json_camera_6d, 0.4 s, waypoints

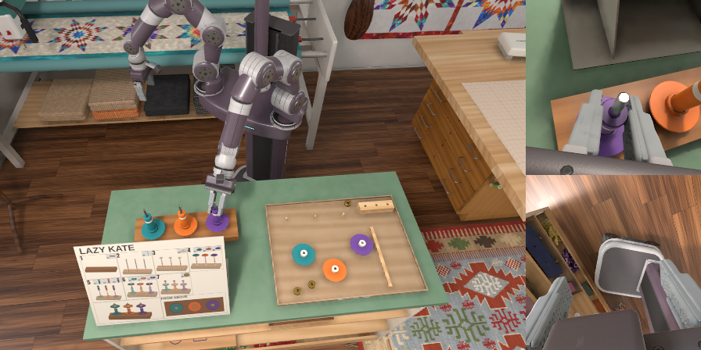R -505 -371 1491, -3 59 81, 13 -80 59, 94. L -165 124 1187, -22 96 16, -96 -24 14, 25. Base. Camera 2021, 2 -59 -80
{"right": {"position": [-0.505, -0.371, 1.491], "rotation": [-0.991, -0.123, 0.058, 0.133, -0.796, 0.590], "gripper": 0.094}, "left": {"position": [-0.165, 0.124, 1.187], "rotation": [-0.171, 0.122, -0.978, -0.961, -0.238, 0.139], "gripper": 0.025}, "base": [0.000, 0.000, 0.000]}

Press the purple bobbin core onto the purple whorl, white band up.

{"right": {"position": [-0.505, -0.371, 1.491], "rotation": [-0.991, -0.123, 0.057, 0.133, -0.796, 0.590], "gripper": 0.094}, "left": {"position": [-0.165, 0.125, 1.189], "rotation": [-0.168, 0.123, -0.978, -0.961, -0.243, 0.134], "gripper": 0.040}, "base": [0.000, 0.000, 0.000]}
